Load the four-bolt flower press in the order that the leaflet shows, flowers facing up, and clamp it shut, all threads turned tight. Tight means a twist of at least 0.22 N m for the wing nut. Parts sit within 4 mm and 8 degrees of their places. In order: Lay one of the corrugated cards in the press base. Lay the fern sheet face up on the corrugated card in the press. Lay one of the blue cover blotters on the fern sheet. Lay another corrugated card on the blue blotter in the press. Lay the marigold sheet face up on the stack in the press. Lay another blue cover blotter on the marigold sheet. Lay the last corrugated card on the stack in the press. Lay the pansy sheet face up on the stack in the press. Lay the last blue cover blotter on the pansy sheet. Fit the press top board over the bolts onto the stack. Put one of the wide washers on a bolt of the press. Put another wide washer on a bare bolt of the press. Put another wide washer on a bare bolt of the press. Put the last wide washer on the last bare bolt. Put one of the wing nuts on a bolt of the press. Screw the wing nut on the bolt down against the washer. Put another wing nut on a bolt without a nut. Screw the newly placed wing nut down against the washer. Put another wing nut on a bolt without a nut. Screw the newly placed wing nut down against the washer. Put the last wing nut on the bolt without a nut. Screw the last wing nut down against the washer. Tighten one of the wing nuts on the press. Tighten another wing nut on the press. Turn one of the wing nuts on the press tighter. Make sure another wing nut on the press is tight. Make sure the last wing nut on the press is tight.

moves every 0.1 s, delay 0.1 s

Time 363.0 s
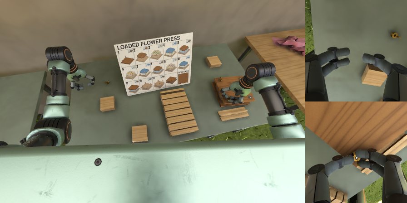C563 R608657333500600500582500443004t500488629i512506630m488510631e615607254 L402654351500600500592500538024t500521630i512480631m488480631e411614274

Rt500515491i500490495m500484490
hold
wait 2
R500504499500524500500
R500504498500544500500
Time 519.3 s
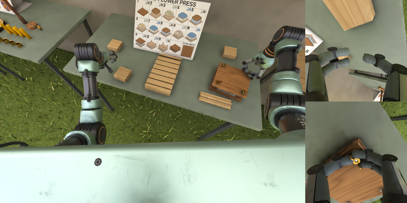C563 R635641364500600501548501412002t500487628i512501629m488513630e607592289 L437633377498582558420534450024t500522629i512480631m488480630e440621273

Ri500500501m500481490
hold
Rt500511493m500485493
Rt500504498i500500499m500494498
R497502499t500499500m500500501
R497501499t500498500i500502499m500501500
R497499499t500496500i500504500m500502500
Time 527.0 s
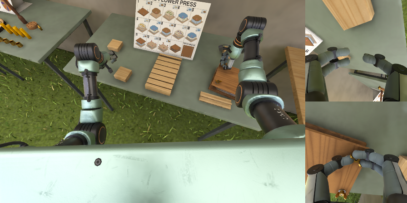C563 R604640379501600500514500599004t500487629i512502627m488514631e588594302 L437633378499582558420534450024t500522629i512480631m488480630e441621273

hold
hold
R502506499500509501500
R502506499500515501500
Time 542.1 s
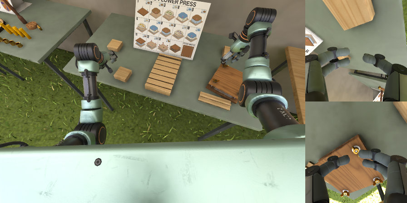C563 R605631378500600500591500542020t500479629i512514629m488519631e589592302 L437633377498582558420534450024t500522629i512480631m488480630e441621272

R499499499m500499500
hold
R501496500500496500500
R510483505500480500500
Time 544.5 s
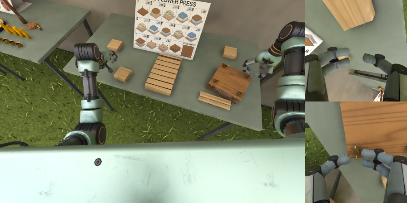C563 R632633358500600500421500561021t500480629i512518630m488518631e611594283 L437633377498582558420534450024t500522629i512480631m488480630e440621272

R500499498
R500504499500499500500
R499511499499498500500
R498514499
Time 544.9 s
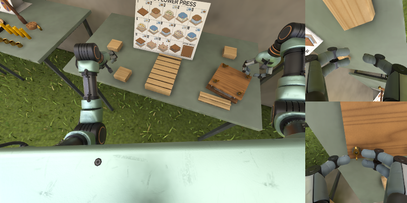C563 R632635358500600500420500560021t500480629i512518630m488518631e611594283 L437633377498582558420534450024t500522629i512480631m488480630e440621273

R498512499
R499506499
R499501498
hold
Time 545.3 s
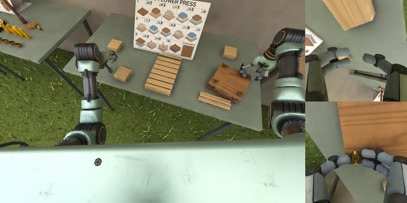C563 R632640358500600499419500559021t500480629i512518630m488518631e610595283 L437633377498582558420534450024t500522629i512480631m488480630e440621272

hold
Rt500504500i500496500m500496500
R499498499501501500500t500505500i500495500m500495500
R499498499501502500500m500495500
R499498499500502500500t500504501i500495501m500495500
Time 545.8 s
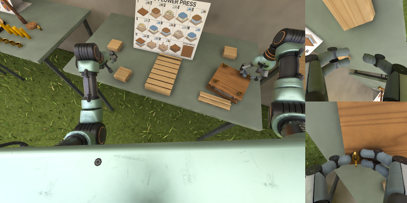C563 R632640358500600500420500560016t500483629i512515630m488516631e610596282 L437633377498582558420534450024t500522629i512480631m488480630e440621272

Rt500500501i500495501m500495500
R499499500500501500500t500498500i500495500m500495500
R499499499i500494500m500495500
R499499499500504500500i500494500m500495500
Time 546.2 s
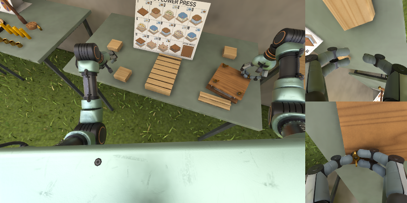C563 R632640358500600500421500561009t500484630i512510631m488510631e610595283 L437633377498582558420534450024t500522629i512480631m488480630e440621272

R499500498500518500500t500503499i500498499m500498499
R500502498500532500500t500508497i500496497m500496497
R500502498500539500500t500511494i500495495m500494495
R500501499500538500500t500512493i500493495m500489493
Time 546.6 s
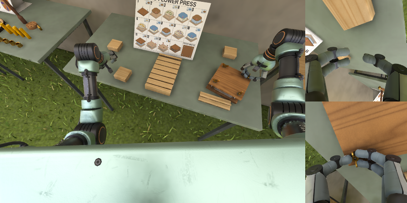C563 R632640358500600500439500579006t500484629i512506630m488509631e610596283 L437633377499582558420534450024t500522629i512480631m488480630e441621272

R500501499500523500500t500512493m500486492
R500501499500509500500t500514492i500494497m500484491
R500501499500502500500t500514491m500484490
hold
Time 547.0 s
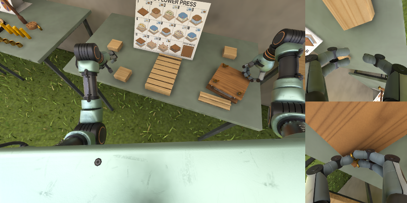C563 R632640358500600500470500596004t500486628i512503627m488510631e610596283 L437633377499582558420534450024t500522629i512480631m488480630e441621273

R500501499500503500500t500514491i500496499
R500501499500515500500
R500501499500525500500
R500501499500519500500
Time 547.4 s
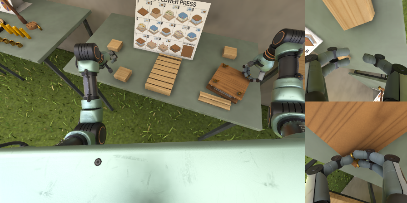C563 R632640358500600500475500597004t500486629i512503628m488510631e610596283 L437633377499582558420534450024t500522629i512480631m488480630e441621273

R500501499500508500500
Rm500483489
hold
R500501499501503500500i500497500
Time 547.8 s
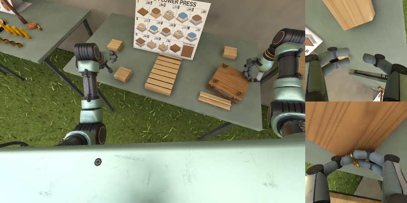C563 R632640358500600499496501600004t500486629i512503628m488510631e610595283 L437633377499582558420534450024t500522629i512480631m488480630e441621273

R500501499501515500500
R500501499500525500500
R500501499500519500500
hold
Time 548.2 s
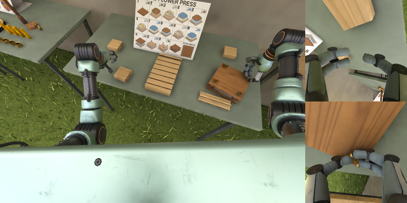C563 R632640358500600500510500600004t500486629i512503628m488511631e610595283 L437633377499582558420534450024t500522629i512480631m488480630e441621273

Rt500515490i500498501m500482488
hold
R500502498500503500500
R500502498500513500500
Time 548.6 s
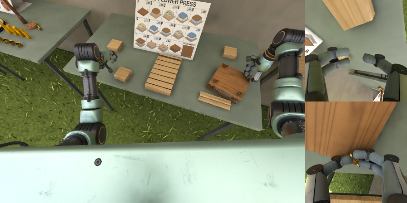C563 R632640358500600500520500598004t500486629i512503628m488511631e610595283 L437633377499582558420534450024t500522629i512480631m488480630e441621273

R500502498500522500500
R500502498500517500500i500499501
hold
hold
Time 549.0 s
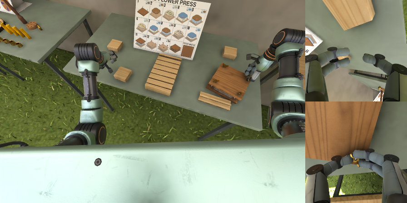C563 R632640358500600500540500592003t500486629i512502628m488511631e610595283 L437633377499582558420534450024t500522629i512480631m488480630e441621273

R499502498500513500500
R499502498500523500500t500515489i500500502m500482487
R500502498500517500500
R500502498500507500500
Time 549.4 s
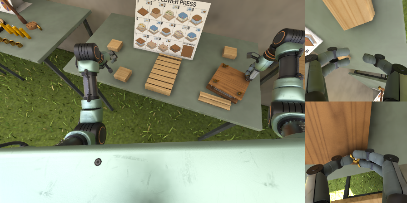C563 R632640358499600500557501582004t500486628i512502629m488512631e610595283 L437633377499582558420534450024t500522629i512480631m488480630e440621273

hold
hold
R500501499500507500500
R500501499500512500500
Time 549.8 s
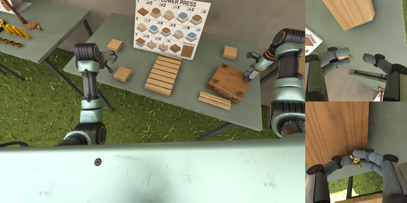C563 R632640358499600500560501580004t500487628i512502630m488513631e610595283 L437633377499582558420534450024t500522629i512480631m488480630e441621273

hold
R500501498501504499500
hold
R500501498500502500500
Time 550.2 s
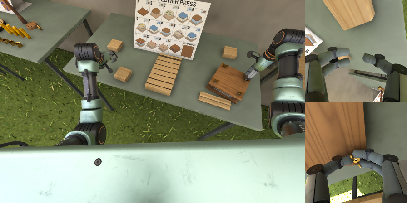C563 R632640358500600500566500575004t500487628i512502630m488513631e610596283 L437633377499582558420534450024t500522629i512480631m488480630e441621272

hold
hold
R500501499500505500500
R500501499500508500500
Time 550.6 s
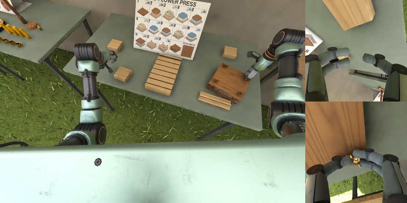C563 R632640358500600500567500574004t500487628i512502630m488513631e610596283 L437633377499582558420534450024t500522629i512480631m488480630e441621272

R500501498500507500500t500514491i500501501m500479486
hold
hold
R500501498501505500500
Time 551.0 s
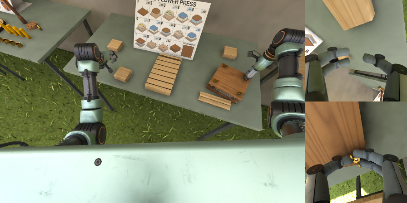C563 R632640358500600499572501570004t500487628i512502630m488513631e610595283 L437633377499582558420534450024t500522629i512480631m488480630e441621272

R500501498501508500500
R500501498500507500500
hold
hold
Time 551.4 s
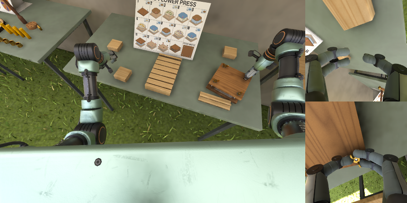C563 R632640358499600500576501565004t500487628i512503630m488513631e610595283 L437633377499582558420534450024t500522629i512480631m488480630e440621272

R500501499500505500500
R500501499500508500500
R500501498501507499500m500478485
Rm500479486
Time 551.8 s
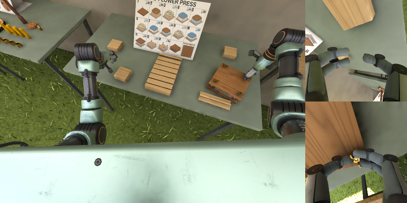C563 R632640358499600499580501560004t500487628i512503630m488513630e610595283 L437633377499582558420534450024t500522629i512480631m488480630e441621273

R500501498500502500500m500480487
hold
Rt500513491m500479486
hold
R500501499500505500500
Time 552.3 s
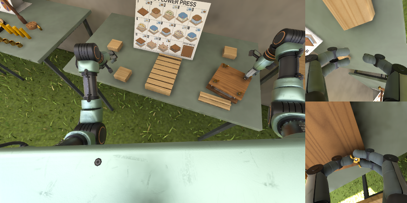C563 R632640358499600500581501559004t500487628i512503630m488513630e610595283 L437633377499582558420534450024t500522629i512480631m488480630e441621272

R500501499500509500500
hold
Rm500478485
R500501498501502499500
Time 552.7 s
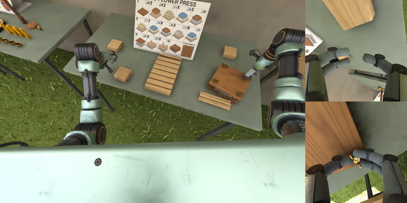C563 R632640358499600499584501554004t500487628i512503630m488513630e610595283 L437633377499582558420534450024t500522629i512480631m488480630e441621273

hold
Rm500480486
R500501498500502500500
R500501499500505500500
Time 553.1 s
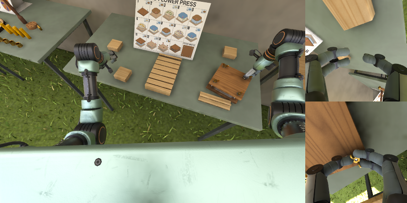C563 R632640358500600500585500553004t500487628i512503630m488513630e610596283 L437633377499582558420534450024t500522629i512480631m488480630e440621272

R499501499500508500500t500513492m500478486
R499501499500507500500
Rm500479487
hold
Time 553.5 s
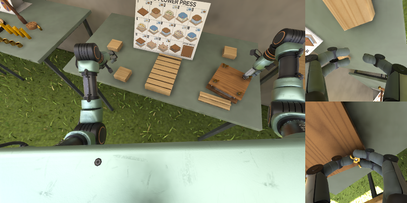C563 R632640358499600499588501548004t500487628i512503630m488513630e610595283 L437633377498582558420534450024t500522629i512480631m488480630e440621273

hold
R500501498501506499500
R500501498501509499500
R499501499500507500500
R499501499
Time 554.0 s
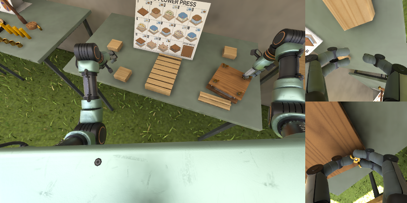C563 R632640358500600500590500543004t500487628i512503630m488514630e610596283 L437633377499582558420534450024t500522629i512480631m488480630e440621272

hold
hold
R499501499500514499500
R499501499500523499500
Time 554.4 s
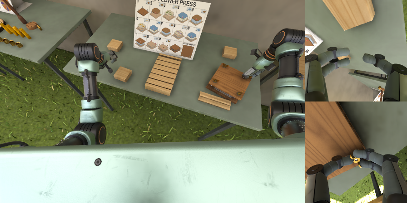C563 R632640358499600500591501541004t500487628i512503630m488514630e610595283 L437633377498582558420534450024t500522629i512480631m488480630e440621273

R499501498500518500500m500479485
hold
hold
R499501499501514499500
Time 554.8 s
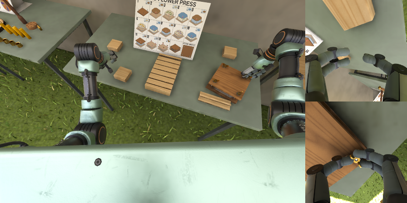C563 R632640358499600499598501522004t500487628i512503630m488514630e610595283 L437633377498582558420534450024t500522629i512480631m488480630e440621273

R499501499501523499500
R499501499500518500500
hold
Rm500477484
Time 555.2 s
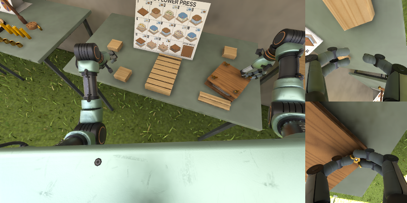C563 R632640358499600500600501501004t500487628i512503630m488514630e610595283 L437633377498582558420534450024t500522629i512480631m488480630e440621273

hold
R499500499500503499500
R499500499500509499500m500478486
R499501499500514499500
R499501499501511499500
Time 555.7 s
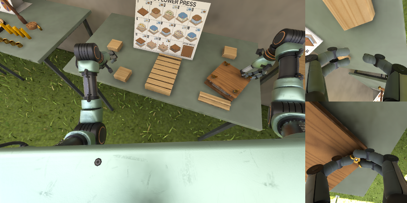C563 R632640358499600499600501497005t500487628i512503630m488515630e610595283 L437633377498582558420534450024t500522629i512480631m488480630e440621273

hold
R500501499500503500500
hold
hold
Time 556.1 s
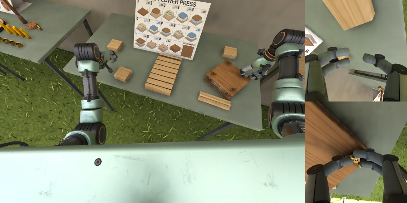C563 R632640358499600500599501488005t500487628i512503631m488514630e610596283 L437633377499582558420534450024t500522629i512480631m488480630e440621273

R500501500500508499500
R500501499500514499500
R499500499500512499500t500512493i500493492m500479487
R499500499
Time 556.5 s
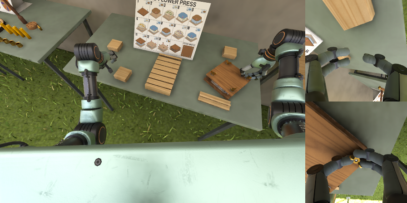C563 R632640358500600500598500480005t500486628i512503631m488514630e610596283 L437633377498582558420534450024t500522629i512480631m488480630e440621273

hold
Ri500499499
Rt500510495i500499500m500483491
Rt500503498m500493497
R499499499t500499500i500501500m500500501
R499498499t500498500i500503500m500501500
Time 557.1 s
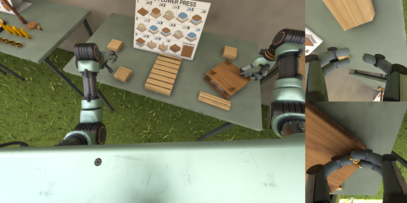C563 R632640358500600500597500476003t500486628i512499626m488514630e610596283 L437633377498582558420534450024t500522629i512480631m488480630e440621273

R499497499500499500500t500497500i500504500m500502500
R499489498500490500500t500496500i500505500m500503499
R498482497500479500500t500494500i500514503m500506499
R498485497501471500500t500497501i500515504
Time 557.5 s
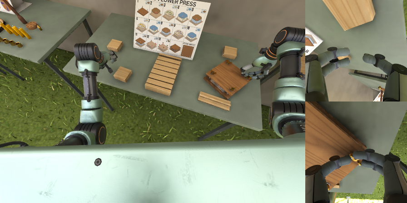C563 R632637357500600500599500486012t500482629i512503626m488518630e610595282 L437633377498582558420534450024t500522629i512480631m488480630e440621272

R498491498500466500500t500500501m500501500
R499495499500464500500i500507502m500498500
R499496500500466500500t500501500
R500497499500478500500i500502501
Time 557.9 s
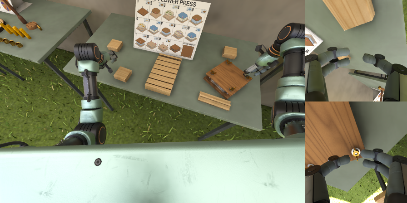C563 R632634357500600500593500536021t500480630i512517630m488520630e611594282 L437633377498582558420534450024t500522629i512480631m488480630e440621272

hold
R499498498500499500500
hold
R499500499
R499505498500502500500
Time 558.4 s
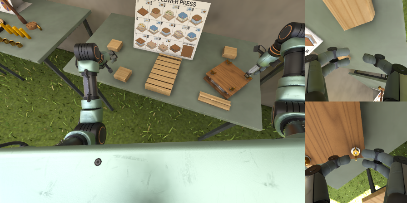C563 R632634357500600500588500548021t500480629i512518630m488519630e611594282 L437633377498582558420534450024t500522629i512480631m488480630e440621272

R499509497500503500500
R499511498
R499510499
R499505499
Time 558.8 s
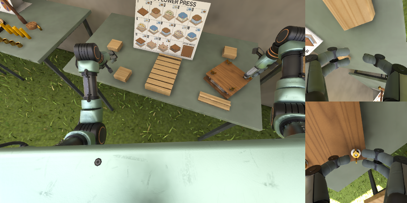C563 R632637357500600500589500546021t500480629i512518630m488519630e611595282 L437633377498582558420534450024t500522629i512480631m488480630e440621272

R499501499
hold
hold
Rt500504500i500496500m500496500
R499498499500501500500t500505500i500495500
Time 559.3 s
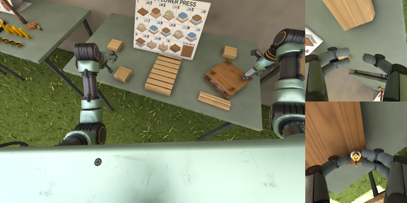C563 R632639357500600500589500546021t500480629i512518630m488519630e611596282 L437633377498582558420534450024t500522629i512480631m488480630e440621272

R499498499500502500500m500496500
Rt500503500i500495500m500496500
R499499499501501500500t500503500i500495500m500496500
R499499499501502500500t500501500i500495500m500496500
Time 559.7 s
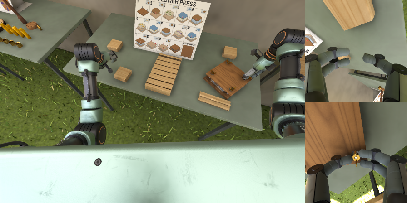C563 R632639357500600500590500544011t500485629i512512630m488514630e611596282 L437633377498582558420534450024t500522629i512480631m488480630e440621272

Rt500498500i500495500m500496500
R499499499500504500500i500495500m500496500
R499503499500518500500i500495500m500496500
R499507499500533500500i500501500m500496500
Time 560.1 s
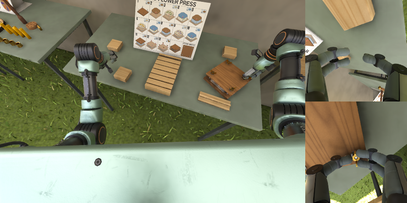C563 R632639357500600500591500541007t500484629i512508631m488510630e611596281 L437633377498582558420534450024t500522629i512480631m488480630e440621272

R499506498500540500500t500504499i500498499m500498499
R498503498500538500500t500510495i500495496m500493496
R497503497499524500500t500515492i500489493m500488493
R498503497499510500500t500516490i500489493m500484491
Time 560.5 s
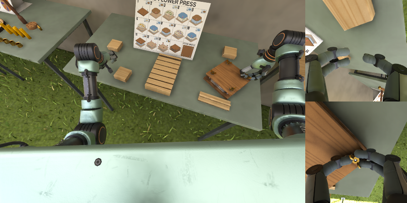C563 R632641357500600501599500485006t500485629i512503628m488513630e611596281 L437633377498582558420534450024t500522629i512480631m488480630e440621273

Rt500515491i500493496m500482491
Ri500495498
R499502498500502500500
R499503498500508500500
R498503497500514500500
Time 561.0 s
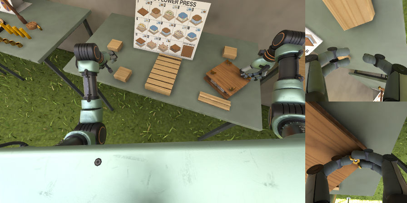C563 R632641357500600500598500481003t500486629i512500627m488513630e610596282 L437633377499582558420534450024t500522629i512480631m488480630e440621272

R498502497500511500500i500497498m500483492
Ri500499499m500480490
hold
R500502499500502500500m500479488
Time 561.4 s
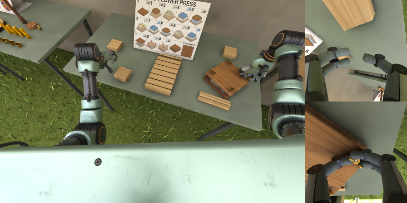C563 R632641357500600500595500469002t500486628i512497626m488515631e610596282 L437633377499582558420534450024t500522629i512480631m488480630e441621273

Ri500500501
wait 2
R500503498
R500504498
R500505499500503500500
R500506499500505500500
R500506499500509500500t500514492m500480490
